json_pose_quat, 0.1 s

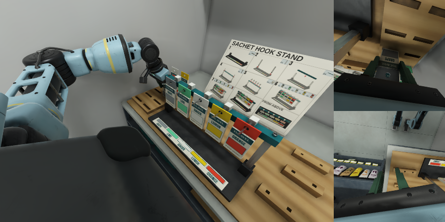R 392 -163 1069, 0 0 -100, -34 94 0, 32. L 523 514 950, 38 0 -92, 0 100 0, 54. Base. Head 51 41. Camera 174 65 1298, 47 58 -66, 78 -63 0
{"right": {"position": [0.392, -0.163, 1.069], "rotation": [0.002, -0.174, 0.985, 0.001], "gripper": 0.032}, "left": {"position": [0.523, 0.514, 0.950], "rotation": [0.194, 0.002, 0.981, 0.000], "gripper": 0.054}, "base": [0.000, 0.000, 0.000], "head": [0.895, 0.723]}

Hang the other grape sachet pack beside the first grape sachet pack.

{"left": {"position": [0.523, 0.514, 0.972], "gripper": 0.044}, "head": [0.894, 0.724]}
